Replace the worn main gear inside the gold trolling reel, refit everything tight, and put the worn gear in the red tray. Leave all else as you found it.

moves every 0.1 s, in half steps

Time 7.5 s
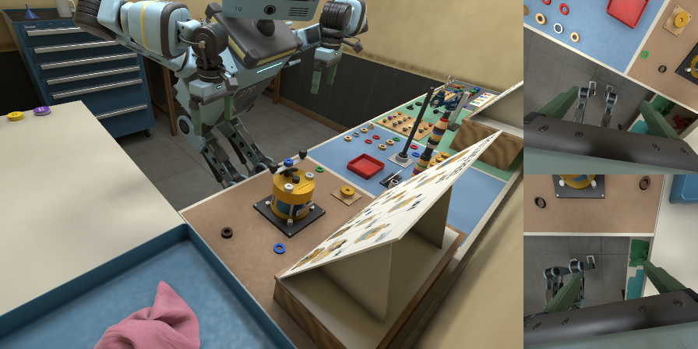C537 R473594425500600500443500418110e401534452 L558586487500600499443500418110e592543555

hold
B501499499
B502495497
B504490495
B506485492
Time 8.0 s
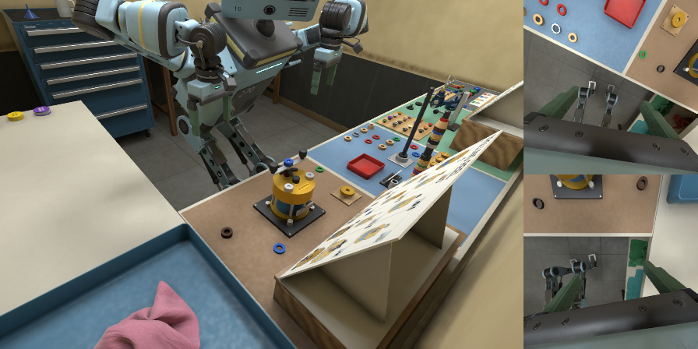C537 R472594423500600500442500419110e399534450 L557585484500600499442499418110e591543552

B507481489
B509477487
B511473486
B512470484
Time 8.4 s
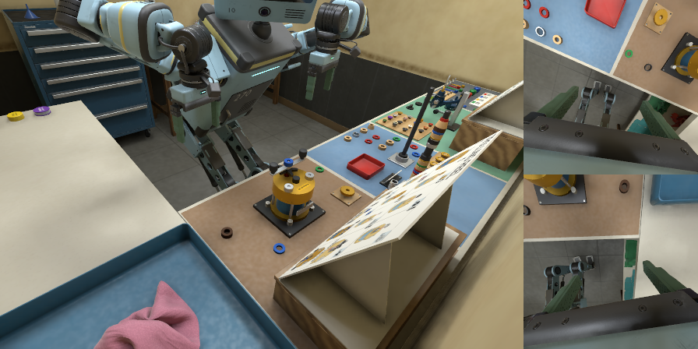C537 R464594413500600500439500421110e393534442 L551585471500600499439500421110e588543537

B512468482
B513466481
B514464480
B514463480
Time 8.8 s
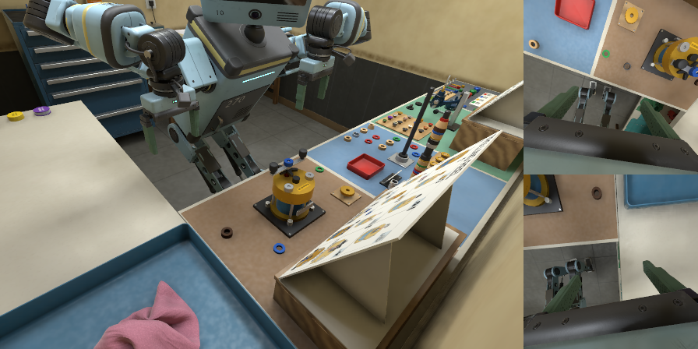C537 R453594400500600500435500424110e382534432 L543585453500600499435500424110e583543515

B514464480
B514464480
B514465480
B513467482
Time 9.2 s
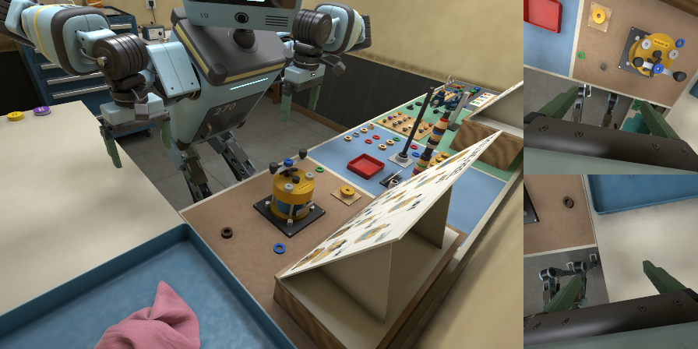C537 R437594383500600500430500429110e370534421 L531586430500600500430500429110e575543491

B512470483
B510472485
B509476487
B508480489
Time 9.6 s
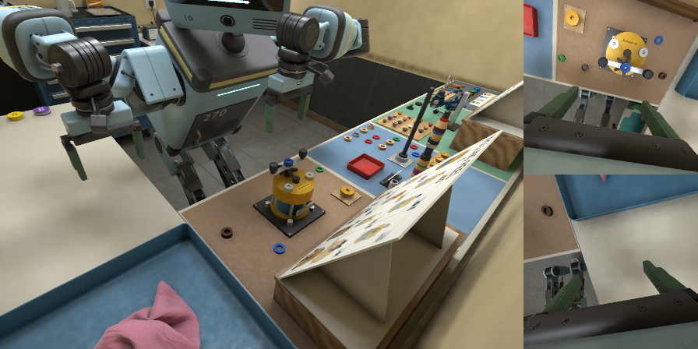C537 R425595372500600500427500432110e360534413 L521586414500600500427500432110e569543474

B506485491
B504489494
B503494497
hold
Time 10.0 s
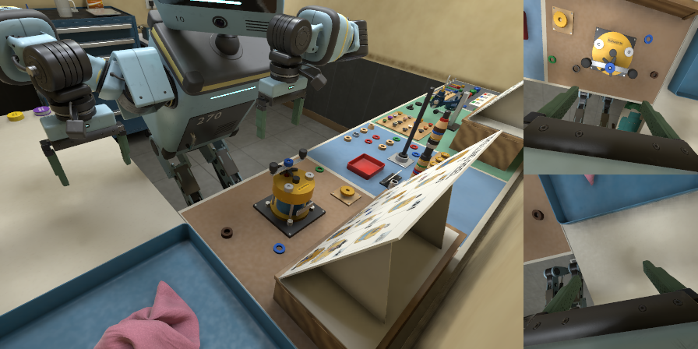C537 R420595367500600500425500434110e356534410 L517586408500600500425500434110e566543466

hold
hold
hold
hold
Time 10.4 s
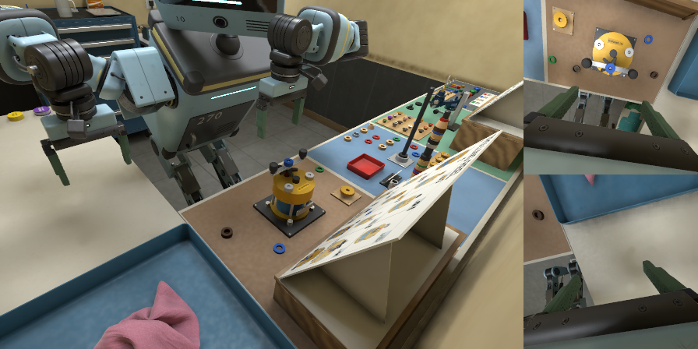C537 R421594368500600500425500434110e356534410 L517586408500600499425500434110e566543467

hold
hold
L502494498500504500497
L506490496500510500477
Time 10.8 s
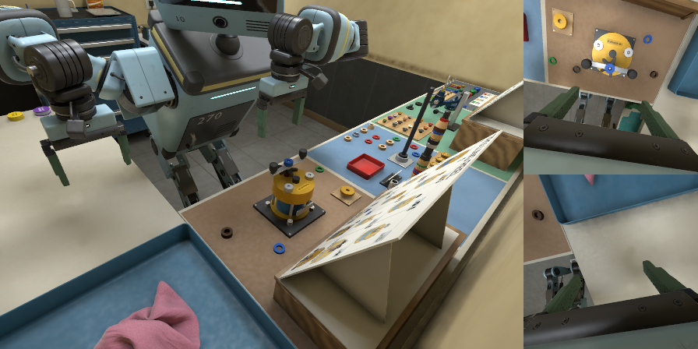C537 R421594367500600500425500434110e356534410 L517585408500600500424500435100e566543466

L510508493500526500500
L515528489500544500472
L517536489500554500500
L516534491500556500470
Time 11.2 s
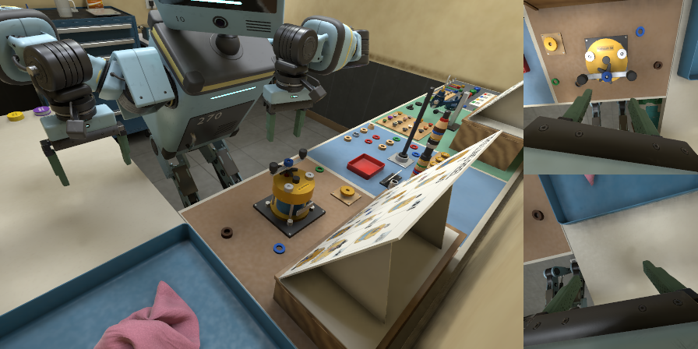C537 R421595367500600500425500434110e356534410 L521590406500600500407500465058e568548465

L514534491500558500500
L512534491500558500485e508524496
L514538491500558500500
L517542489500556500500
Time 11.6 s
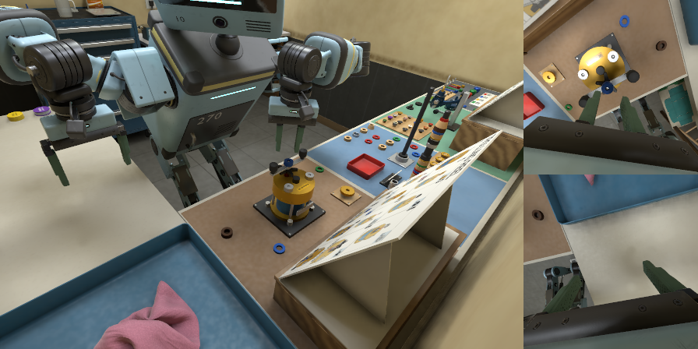C537 R421594367500600500425500434110e356534410 L524599404500600500400500508036e570555464

L512540491500542500500
L506534494500522500500
L502530498500510500500
L502524500
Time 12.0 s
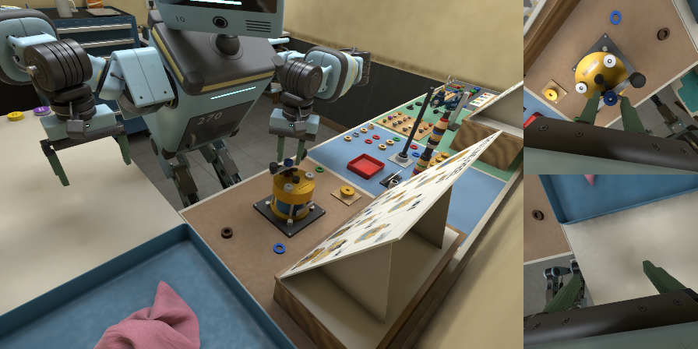C537 R421594367500600500425500434110e356534410 L525605402500600500403500524036e571560463

L500514502
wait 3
L500498500
hold
hold
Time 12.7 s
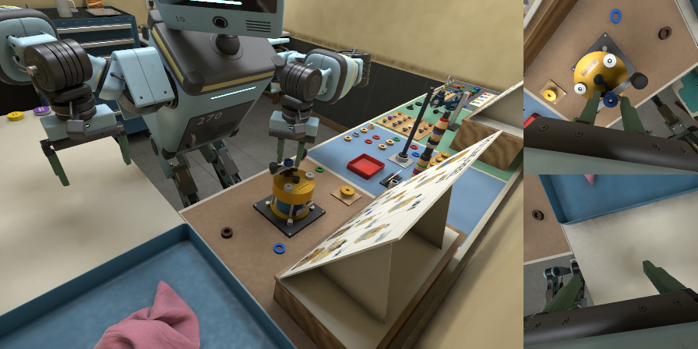C537 R421594367500600500425500434110e356534410 L525607403500600500403500524036e572561463

L500500500500500500478
hold
hold
hold
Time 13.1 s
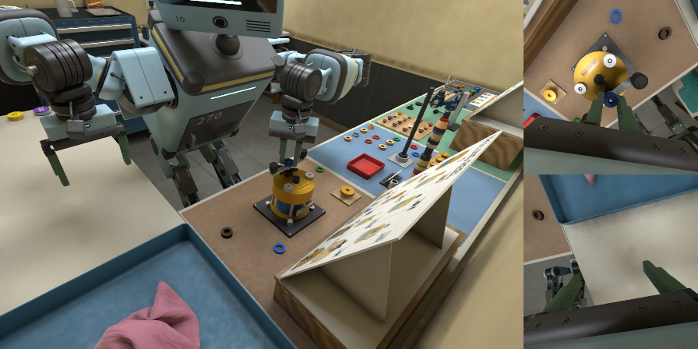C537 R421594367500600500425500434110e356534410 L525607403500600500403500524024e572561463

L500500502500492500500
L500500500500454500500
L500500500500412500500e498486502
L500500500500392500500
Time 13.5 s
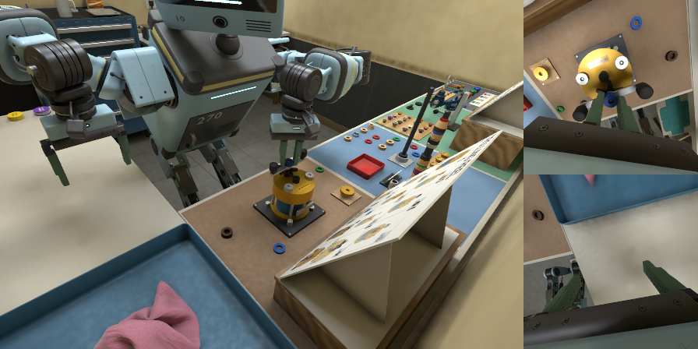C537 R421594367500600500425500434110e356534410 L525607403500600500402500479024e572560464

L500500502500390500500
L500500502500392498500e498480506
L498500500500392500500
L498500500500390500500
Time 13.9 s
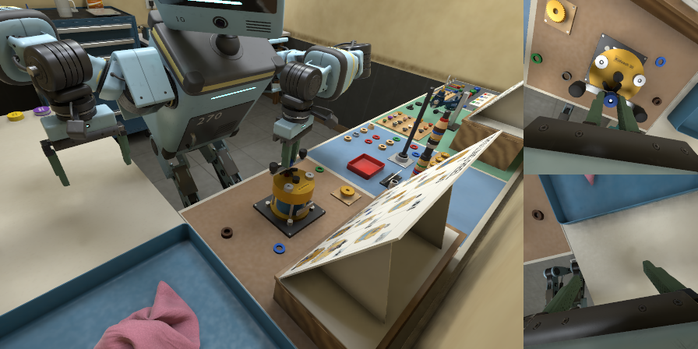C537 R421594367500600500425500434110e356535410 L525607403500600499450500413024e571556465

L498500500500390500500e494476504
L498500500500390500500
L498500500500392500500
L498500500500390500500
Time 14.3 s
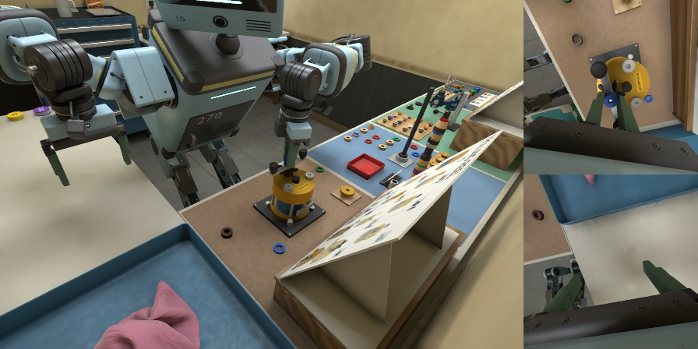C537 R421594367500600500425500434110e356534410 L525607403500600499531499405024e570551466

L498500500500390500500
L498500500500392500500e488472503
L498500500500390500500
L498500500500390500500
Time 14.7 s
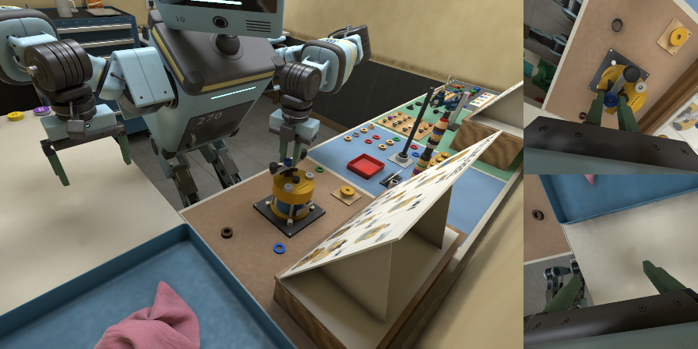C537 R421594367500600500425500434110e356534410 L525607403500600500591499459024e568546467

L498500498500392500500
L498500498500390500500
L498500498500390500500e484470505
L498500498500392500500
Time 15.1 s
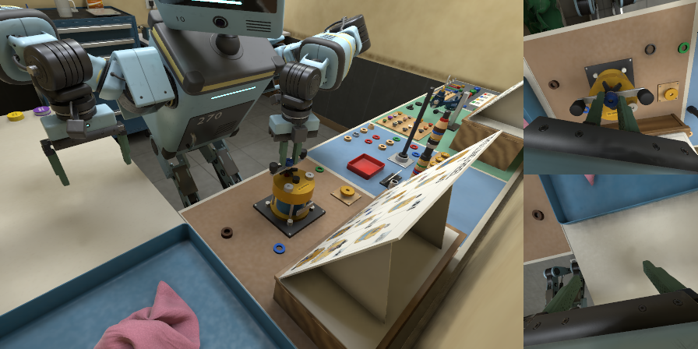C537 R421594367500600500425500434110e356534410 L525607403500600500592500540024e565541468

L498498498500390500500
L498498498500390500500
L498498498500390500500
L500498498500392500500e476466507
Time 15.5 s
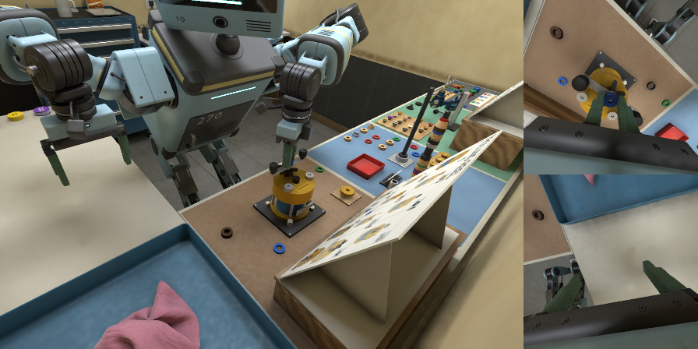C537 R421594367500600500425500434110e356534410 L525607403500600500541500591024e562535469

L500498500500390500500
L500500500500390498500
L500498500500398498500
L500500500500436500500
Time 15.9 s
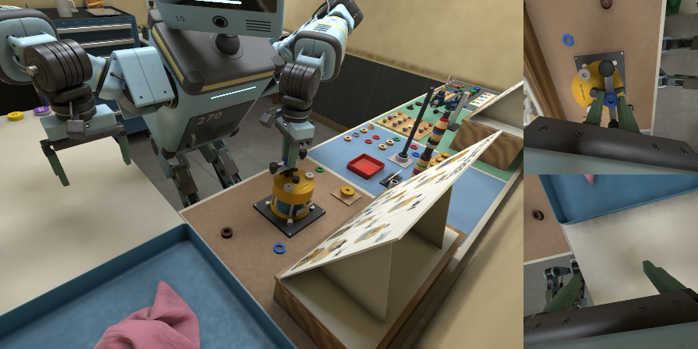C537 R421595367500600500425500434110e356534410 L525607403500600500457500590024e556528470

hold
hold
hold
L500500500500502500510
L498500500500510500500e514514499
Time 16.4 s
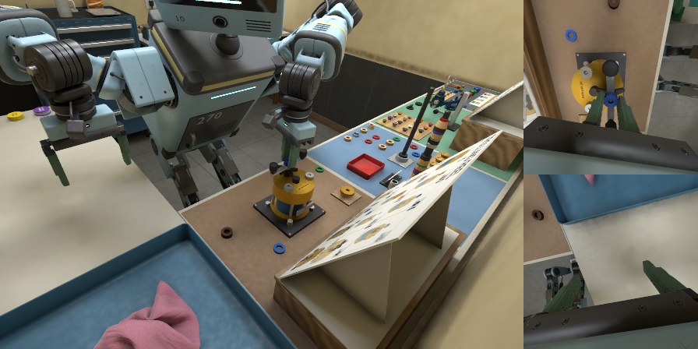C537 R421594367500600500425500434110e356534410 L525607403500600500453500589024e555528470

L498500500500550500500e544550492
L502500500500588500500e559570489
L504500500500604500500
L500500500500608500500
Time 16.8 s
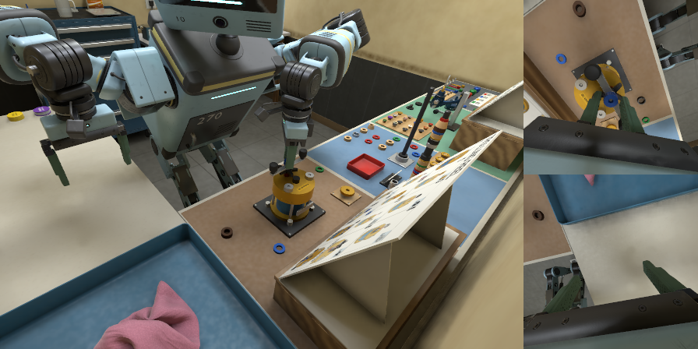C537 R421594367500600500425500434110e356534410 L525606403500600500508500600034e564539468

L498500500500610500500
L500500500500610500500
L502500500500610500500
L500500500500608500500
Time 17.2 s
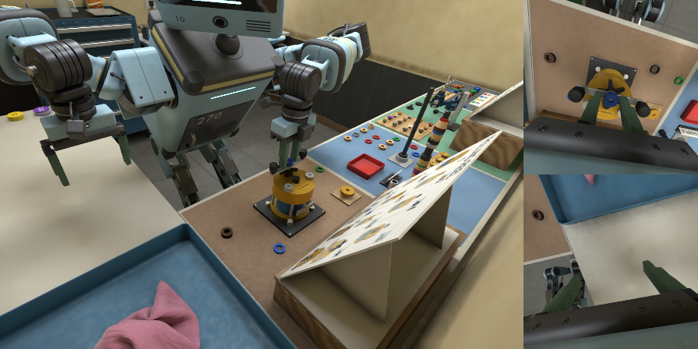C537 R421594367500600500425500434110e356534410 L525606403500600500579500561034e568545467

L500500500500608500500
L500500500500608500500e508518498
L500500500500610500500
L498500500500610500500
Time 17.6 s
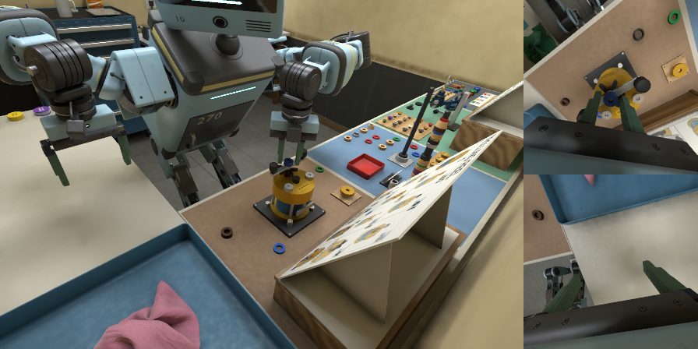C537 R421594367500600500425500434110e356534410 L525606403500600500598500482034e569550466

L500502500500610500500
L500502500500608500500e504512498
L500500500500606502500e502504500
L500500500500604500500
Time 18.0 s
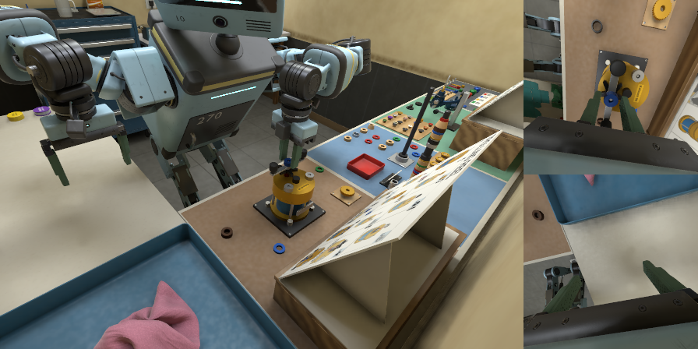C537 R421594367500600500425500434110e356534410 L525606403500600500554500416034e571554465

L500500500500606500500
L500500500500608500500e502514496
L500500500500608500500
L500500500500610500500
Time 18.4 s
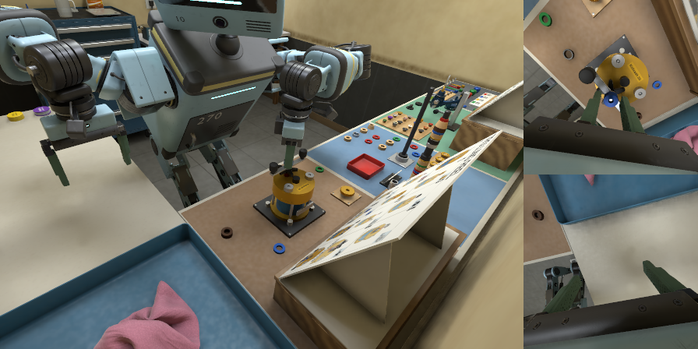C537 R421594367500600500425500434110e356534410 L525606403500600499475500403034e571557465

L500500500500610500500
L500500500500610500500e502512498
L500500500500608500500
L500500500500608500500
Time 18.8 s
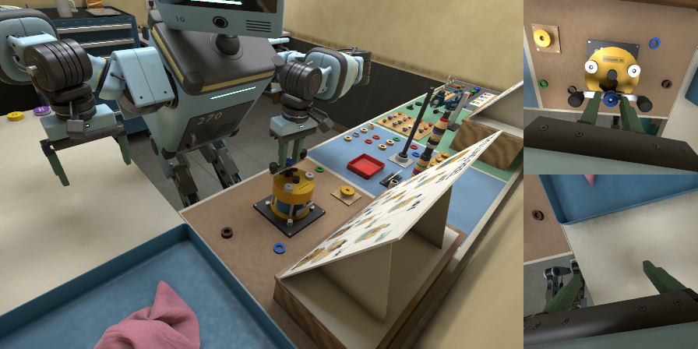C537 R421594367500600500425500434110e356534410 L525606403500600499411500454034e572561464

L500500500500610500500
L500500500500604500480
L500502500500568500500
L500502500500528498500
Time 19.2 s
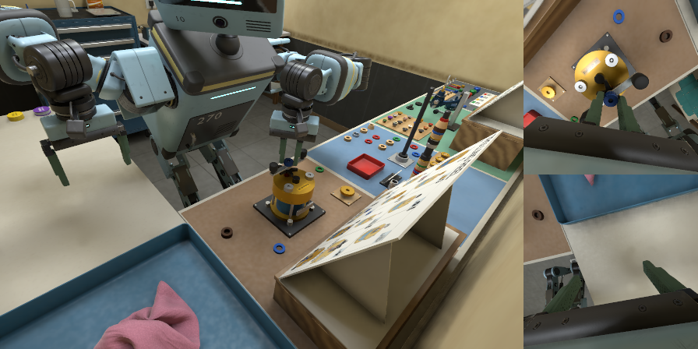C537 R421594367500600500425500434110e356534410 L525606403500600500403500522024e572564463

hold
L500500500500492500500e498492500
L500500500500454500500e498484502
L500500500500414500500
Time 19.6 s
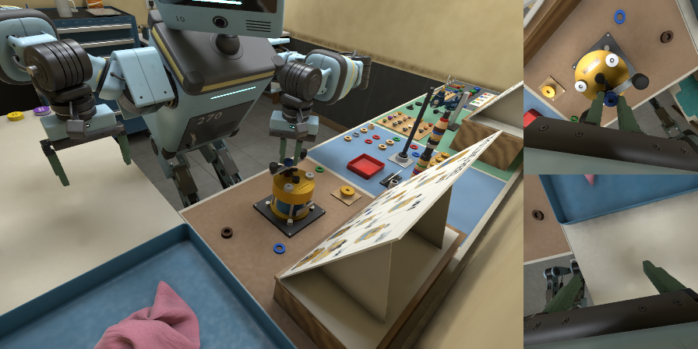C537 R421594367500600500425500434110e356534410 L525606403500600500401500511024e572562463

L500500500500394500500
L500500500500392500500
L500500500500390500500
L500500500500390500500
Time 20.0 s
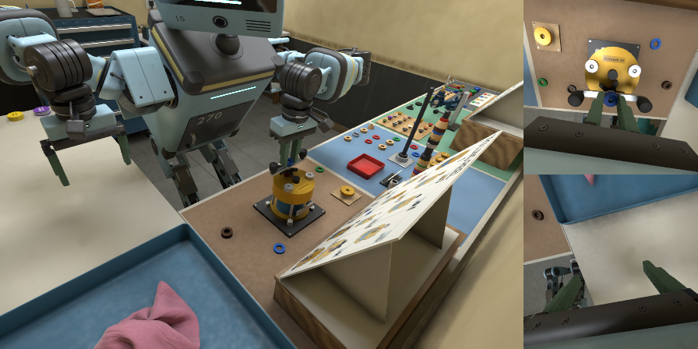C537 R421594367500600500425500434110e356534410 L525606403500600500424500435024e572560464

L500500500500390500500e496482502
L500500500500392500500
L500500500500390500500
L500500500500390500500
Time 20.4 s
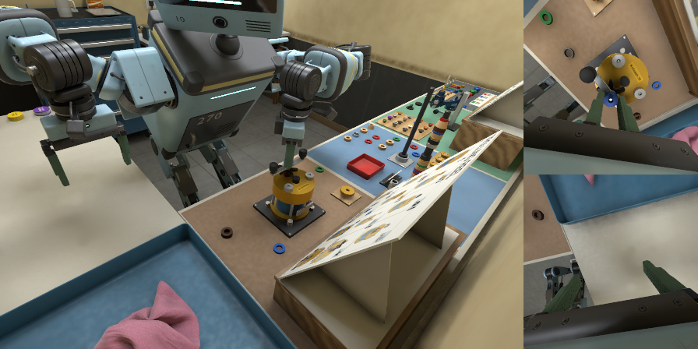C537 R421595367500600500425500434110e356534410 L525606403500600500487500401024e571556465

L500500500500392500500e494476504
L500500500500390500500
L500500500500390500500
L500500500500392500500
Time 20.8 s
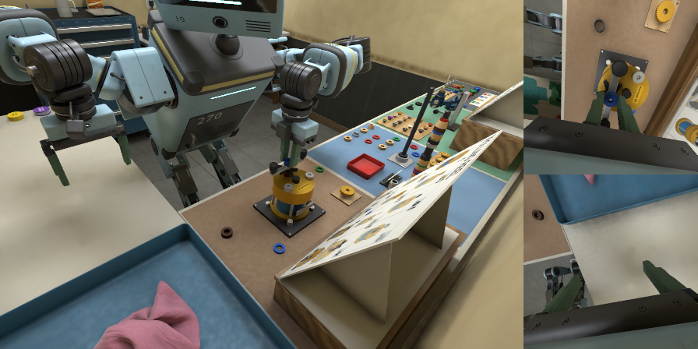C537 R421594367500600500425500434110e356534410 L525606403500600500565500424024e570552466

L500500500500390500500
L500500500500390500500e492474506
L500500500500390500500
L498500500500390500500
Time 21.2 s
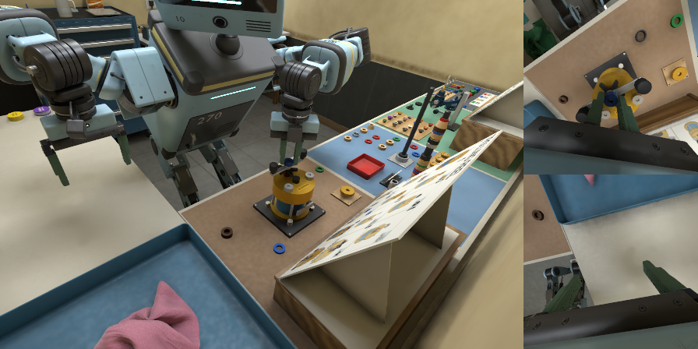C537 R421594367500600500425500434110e356534410 L525606403500600500600500509024e568547467

L498500500500392500500
L498500500500392500500
L498500500500392500500e486472505
L498500500500390500500
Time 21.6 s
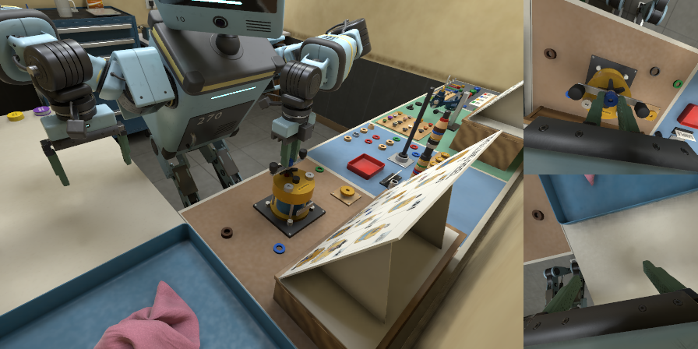C537 R421594367500600500425500434110e356534410 L525606403500600500561500579024e566542468

L498500500500390500500
L498500500500390500500
L498500500500392500500e476466505
L498500500500396500500
